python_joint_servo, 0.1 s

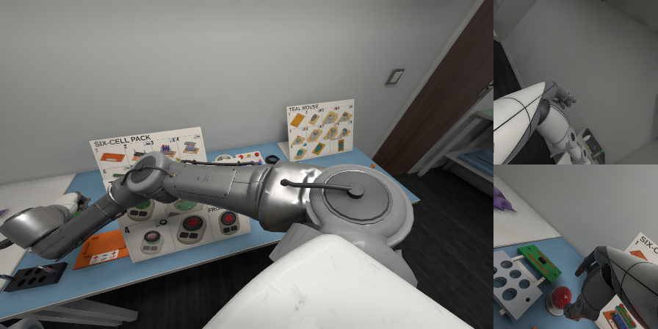R joints 82 -2 -99 51 38 -73 108, 776 138 78, 24 -10 -97, 92 -28 26, 39, tips 12 13 134, 16 89 135, 7 47 80, -11 44 71. L joints 48 11 2 142 -67 -108 84, 458 416 512, 91 42 -9, 42 -91 0, 104, tips 9 10 133, 25 -112 135, 6 -113 135, -11 -113 131. Torso joints 735. Base. Head -46 43. Camera 114 -57 638, 50 -52 -69, -72 -70 0
right.servo_j([1.430, -0.028, -1.725, 0.897, 0.670, -1.268, 1.881])
right.gripper.move(0.039)
right.move_thumb(0.012, 0.013, 0.134)
right.move_index(0.016, 0.089, 0.135)
right.move_middle(0.007, 0.047, 0.080)
right.move_ring(-0.011, 0.044, 0.071)
left.servo_j([0.831, 0.190, 0.027, 2.470, -1.166, -1.884, 1.472])
left.gripper.move(0.104)
left.move_thumb(0.009, 0.010, 0.133)
left.move_index(0.025, -0.112, 0.135)
left.move_middle(0.006, -0.113, 0.135)
left.move_ring(-0.011, -0.113, 0.131)
torso.move(0.735)
base.move(0.000, 0.000, 0.000)
head.move(-0.798, 0.758)

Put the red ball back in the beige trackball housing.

right.servo_j([1.415, -0.042, -1.733, 0.869, 0.663, -1.253, 1.881])
right.move_index(0.016, 0.088, 0.135)
right.move_middle(0.006, 0.047, 0.079)
head.move(-0.796, 0.758)
